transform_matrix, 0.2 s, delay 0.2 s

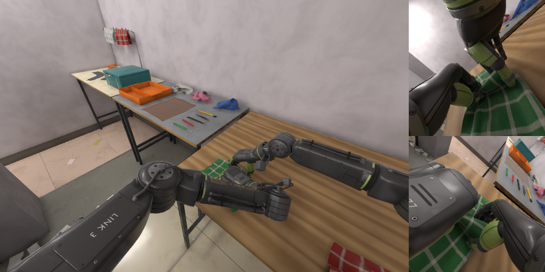R 532 -144 800, -2 3 -100, 64 76 1, 46, tips 15 16 124, 21 77 125, 4 77 125, -12 78 121, -28 80 109. L 491 -92 800, 39 27 -88, -74 -48 -47, 0, tips 16 -39 125, 22 -52 126, 3 -50 126, -12 -47 122, -28 -49 109. Base. Head 0 36. Camera 110 -3 1297, 81 0 -59, 0 -100 0
right matrix: -0.765 0.644 -0.018 0.532 0.643 0.765 0.030 -0.144 0.033 0.012 -0.999 0.800; gripper: 0.046; thumb: 0.015 0.016 0.124; index: 0.021 0.077 0.125; middle: 0.004 0.077 0.125; ring: -0.012 0.078 0.121; little: -0.028 0.080 0.109
left matrix: 0.555 -0.737 0.387 0.491 -0.832 -0.485 0.270 -0.092 -0.012 -0.472 -0.882 0.800; gripper: 0.000; thumb: 0.016 -0.039 0.125; index: 0.022 -0.052 0.126; middle: 0.003 -0.050 0.126; ring: -0.012 -0.047 0.122; little: -0.028 -0.049 0.109
base: 0.000 0.000 0.000
head: 0.000 0.628

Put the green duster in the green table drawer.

right matrix: -0.765 0.644 -0.018 0.532 0.643 0.765 0.030 -0.144 0.033 0.011 -0.999 0.790; thumb: 0.015 0.017 0.125; index: 0.021 0.078 0.125
left matrix: 0.554 -0.738 0.385 0.491 -0.832 -0.484 0.272 -0.092 -0.014 -0.471 -0.882 0.797; thumb: 0.021 -0.081 0.100; index: 0.018 -0.025 0.113; middle: 0.005 -0.036 0.118; little: -0.028 -0.050 0.109
head: 0.000 0.630
